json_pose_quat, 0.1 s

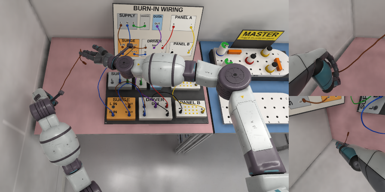R 902 242 355, 58 70 42, 33 26 -91, 32, tips 72 128 91, 39 178 119, 23 183 132. L 773 464 100, 16 -21 -96, -79 -62 1, 0, tips 25 -49 134, 29 -67 137, 9 -56 78. Base. Camera 216 198 1201, 38 -18 -91, -28 -96 7
{"right": {"position": [0.902, 0.242, 0.355], "rotation": [0.777, -0.516, 0.162, -0.323], "gripper": 0.032, "thumb": [0.072, 0.128, 0.091], "index": [0.039, 0.178, 0.119], "middle": [0.023, 0.183, 0.132]}, "left": {"position": [0.773, 0.464, 0.100], "rotation": [0.062, 0.892, -0.432, 0.121], "gripper": 0.000, "thumb": [0.025, -0.049, 0.134], "index": [0.029, -0.067, 0.137], "middle": [0.009, -0.056, 0.078]}, "base": [0.000, 0.000, 0.000]}

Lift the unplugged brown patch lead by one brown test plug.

{"right": {"rotation": [0.774, -0.518, 0.158, -0.327], "index": [0.038, 0.177, 0.120], "middle": [0.021, 0.184, 0.131]}, "left": {"position": [0.778, 0.458, 0.104], "rotation": [0.061, 0.891, -0.432, 0.122], "gripper": 0.001, "thumb": [0.027, -0.064, 0.125], "index": [0.030, -0.052, 0.127]}}
